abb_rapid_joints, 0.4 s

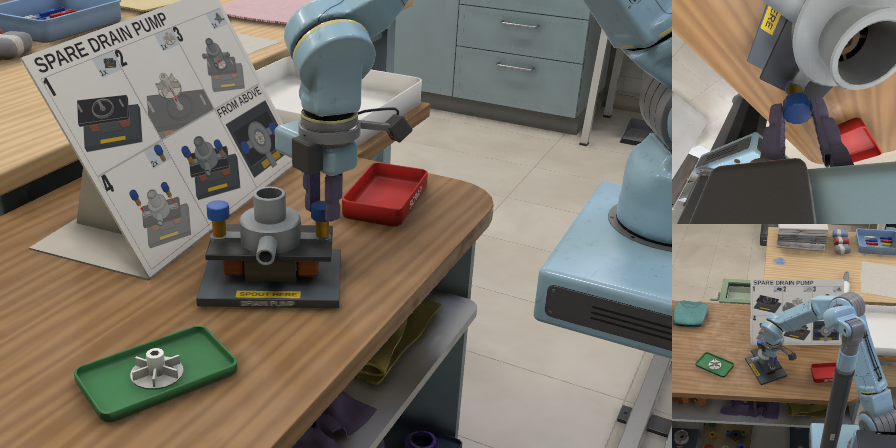R joints -29 35 27 103 -35 55 -19, 395 375 107, 0 1 -100, 94 -34 -1, 25. Torso joints 507. Camera -48 1151 547, 43 -78 -46, -87 -49 1
MoveAbsJ [-28.6,34.6,27.5,103.3,-35.0,54.9,-18.9], vmax, fine, tool0;
g_MoveTo 24.9;
Set_torso [507.0];

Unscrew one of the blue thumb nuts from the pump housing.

MoveAbsJ [-20.9,36.5,38.0,104.3,-44.2,57.8,-61.6], vmax, fine, tool0;
g_MoveTo 0.0;
